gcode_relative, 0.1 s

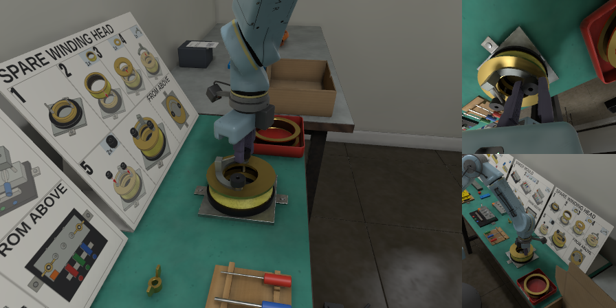R 418 -362 854, 0 0 -100, -41 -91 0, 24. Camera 370 122 1171, 13 -82 -56, -99 -16 -1

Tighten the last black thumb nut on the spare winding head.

G91 G1 X0.8 Y0.3 Z0.0 A0.0 B0.1 C-0.2 S0.1
